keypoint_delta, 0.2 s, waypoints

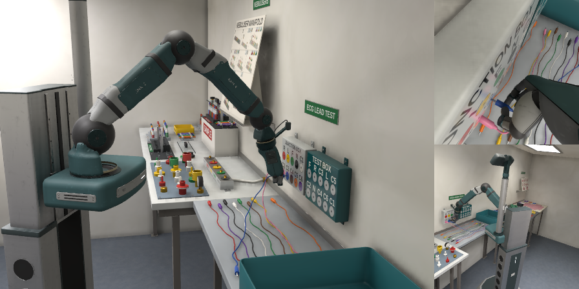R 210 449 1472, 18 71 68, 14 67 -73, 0, tips 17 35 106, 18 55 108, 7 45 63. Base. Camera 575, 0 22 98, 100 0 0

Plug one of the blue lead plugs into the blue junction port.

R503501502504501497502495504t503518489i504483488m500499501 B500500500
